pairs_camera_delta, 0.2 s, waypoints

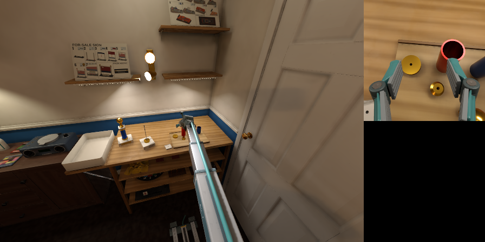R -14 44 1146, -27 23 94, 93 -19 31, 60. Camera 783, 0 -86 -50

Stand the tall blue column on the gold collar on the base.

position x=+65 y=-24 z=+26 rotation rx=+0.0 ry=+3.9 rz=+2.3
